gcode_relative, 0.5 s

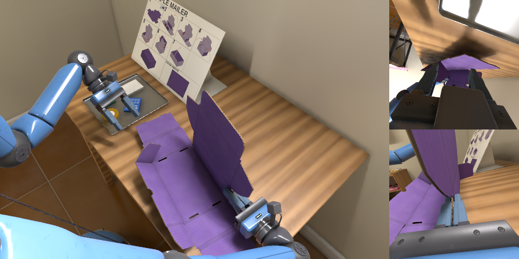R 512 -169 64, 7 99 -8, 100 -8 -1, 6. L 426 219 90, 15 -72 -67, 98 20 1, 65. Base. Camera 203 -388 774, 41 49 -77, 76 -64 0

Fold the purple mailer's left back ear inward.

T1 G91 G1 X-1.4 Y2.1 Z-8.2 A-5.0 B0.4 C4.4 S0.0
T2 G91 G1 X108.7 Y-56.5 Z5.7 A1.9 B2.0 C-11.9 S1.9
